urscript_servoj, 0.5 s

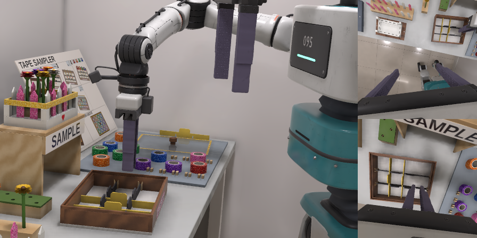R joints 103 29 -114 94 100 -73 75, 482 -139 84, 0 -1 -100, -25 -97 1, 16. L joints 136 46 -102 112 -52 99 -114, 345 188 336, 0 0 -100, 0 -100 0, 128. Torso joints 399. Camera 557 1064 458, -15 -97 -21, -99 14 6
servoj([1.7987, 0.5144, -1.9814, 1.6427, 1.7479, -1.2732, 1.3102]) # right
rq_move(223) # right
servoj([2.3809, 0.8038, -1.7748, 1.9622, -0.9094, 1.7214, -1.9880]) # left
rq_move(0) # left
set_torso([0.399])

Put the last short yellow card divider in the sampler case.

servoj([1.8936, 0.8681, -2.0496, 1.8830, 1.6911, -1.3267, 1.2198]) # right
servoj([2.3814, 0.8038, -1.7747, 1.9631, -0.9099, 1.7214, -1.9876]) # left
